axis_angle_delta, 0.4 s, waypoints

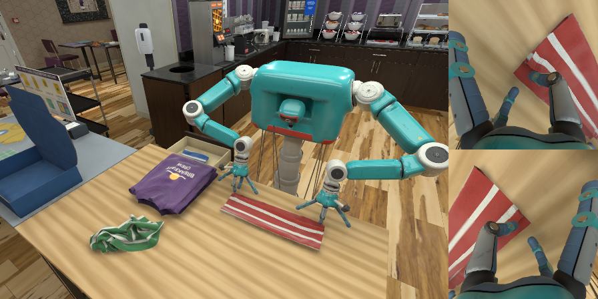R 384 -134 833, 28 1 -96, -96 -2 -28, 27, tips 0 -20 123, 96 0 108, 0 20 123, -96 0 109. L 376 243 831, 27 0 -96, 96 6 27, 27, tips 0 20 124, 96 0 108, 0 -20 123, -96 0 109. Base. Camera 1112 249 1590, -71 -44 -55, -51 86 -2

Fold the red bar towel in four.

right position: -2.0 0.1 2.0; rotation: -0.10 0.93 0.36 4.9; gripper: 2.7; thumb: 0.0 0.0 0.0; index: 0.0 0.0 0.0; middle: 0.0 0.0 0.0; ring: 0.0 0.0 0.0
left position: -1.9 0.5 2.0; rotation: 0.00 1.00 0.00 4.7; gripper: 2.7; thumb: 0.0 0.1 0.0; index: 0.0 0.0 0.0; middle: 0.0 0.0 0.0; ring: 0.0 0.0 0.0
base: 0.0 0.0 0.0
